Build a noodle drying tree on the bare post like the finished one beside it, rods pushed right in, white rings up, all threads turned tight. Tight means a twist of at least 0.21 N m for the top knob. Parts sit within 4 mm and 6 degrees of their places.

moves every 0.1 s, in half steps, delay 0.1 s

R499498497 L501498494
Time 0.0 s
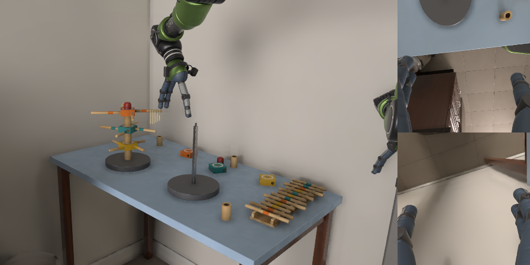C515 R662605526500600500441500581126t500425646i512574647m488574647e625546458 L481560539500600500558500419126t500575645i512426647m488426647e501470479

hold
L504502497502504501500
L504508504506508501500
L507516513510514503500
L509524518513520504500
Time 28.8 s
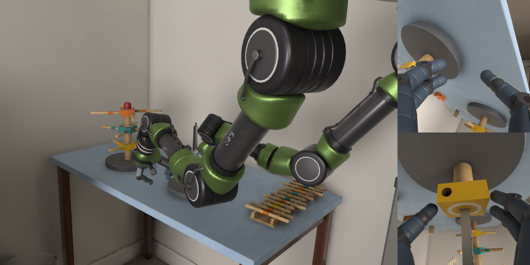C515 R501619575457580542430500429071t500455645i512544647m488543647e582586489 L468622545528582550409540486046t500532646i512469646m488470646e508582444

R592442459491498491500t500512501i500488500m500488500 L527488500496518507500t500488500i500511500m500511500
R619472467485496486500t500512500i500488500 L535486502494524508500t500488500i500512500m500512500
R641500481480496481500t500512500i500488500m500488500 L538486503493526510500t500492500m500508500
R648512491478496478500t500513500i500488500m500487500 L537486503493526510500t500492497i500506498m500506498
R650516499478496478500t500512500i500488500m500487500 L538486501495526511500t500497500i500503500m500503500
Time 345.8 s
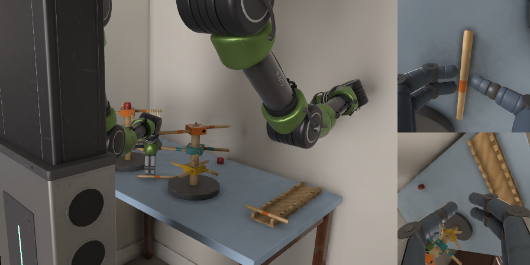C515 R595580558480587545535549420016t500483646i512515646m488516647e554549454 L455640601500600500497500600019t500519630i512483631m488483631e432577500

hold
L501496498
L501484498
L500470500
L498460499
L499458497
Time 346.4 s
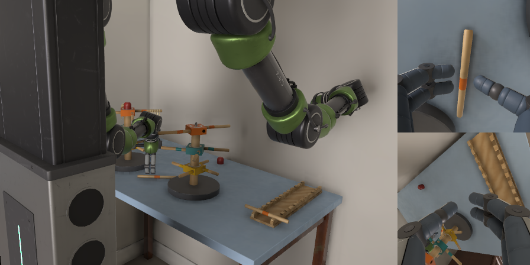C515 R595580558480587545535549420016t500483646i512515646m488516647e554549454 L455638601500600500497500600023t500521630i512481631m488481631e432577500

L499468497
hold
hold
hold
hold
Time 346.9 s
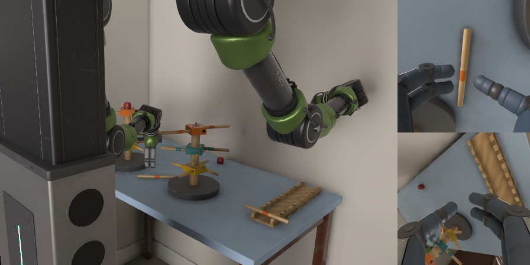C515 R595580558480587545535549420016t500483646i512515646m488516647e555549454 L455633601500600500497500600023t500521630i512481631m488481631e432577500

L501506498
L505514498
L507522499
L507526499
L507528499
L507528499
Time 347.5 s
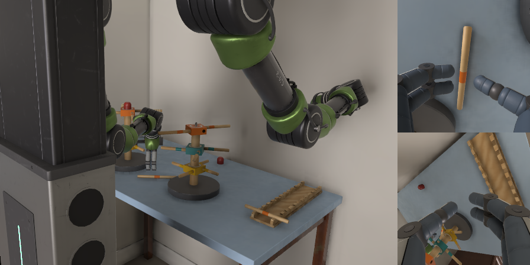C515 R595580558480587545535549420016t500483646i512515646m488516647e554549454 L456636602500600500497500600023t500521630i512481631m488481631e433577500

L504528500
L503526499
L501528498
L499526497
L499522497
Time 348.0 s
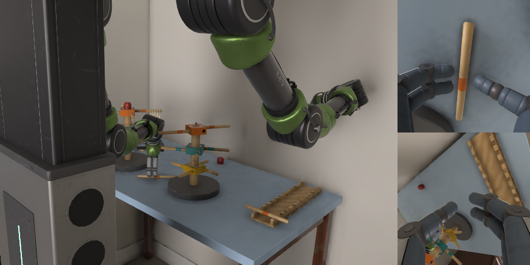C515 R595580558480587545535549420016t500483646i512515646m488516647e554549454 L457643602500600500497500600023t500521630i512481631m488481631e433577501

L498514499
L500508500
hold
L499502497
hold
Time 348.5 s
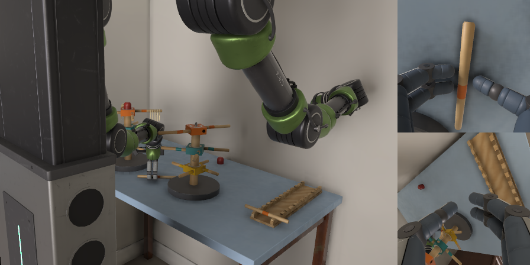C515 R595580558480587545535549421016t500483646i512515646m488516647e554549454 L457646602500600500497500600022t500520629i512481631m488481631e433577502

hold
Lt500496501i500505500m500505500
hold
Lt500496501i500505500m500505500
Lt500495501i500506500m500505500
Lt500495501i500505500m500505500
Lt500495500i500505500m500505500
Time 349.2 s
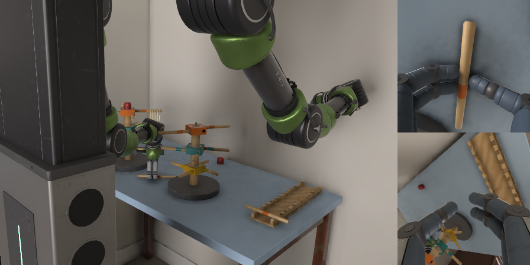C515 R595580558480587545535549420016t500483646i512515646m488516647e555549454 L457646602500600501497499600010t500514629i512487631m488487631e433577502

Lt500499500i500501500m500501500
Lt500498498i500502498m500502498
Lt500497498i500503498m500503498
Li500503498
hold
hold
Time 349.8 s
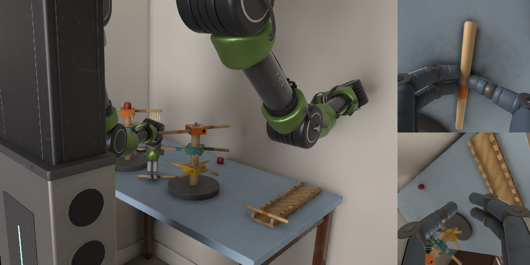C515 R595580558480587545535549420016t500483646i512515646m488516647e555549454 L457646602500600500497500600007t500513629i512489631m488489631e433577502

L500498496
L499494497
L499486497
L499478497
L499476497t500497499
L499476497t500498499i500502499
